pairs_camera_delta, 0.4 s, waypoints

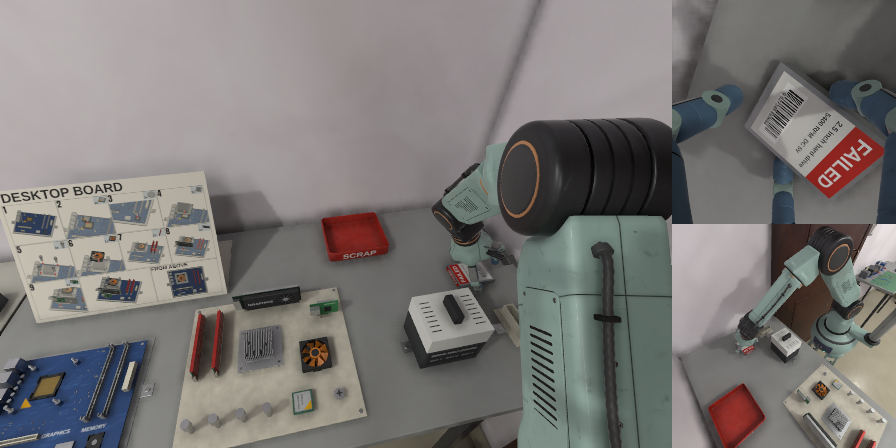R 367 114 777, 49 58 66, -85 49 20, 75, tips 0 -43 147, 41 23 147, -41 23 147. Base. Camera 633, 0 -74 -67

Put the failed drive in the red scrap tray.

position x=-5 y=-21 z=-17 rotation rx=-0.1 ry=+0.0 rz=+0.0 grip=-13 thumb thumb_x=+0 thumb_y=+0 thumb_z=+0 index index_x=-10 index_y=+1 index_z=-1 middle middle_x=+11 middle_y=+2 middle_z=-1 | base forward=+0 left=+0 turn_left=+0.0
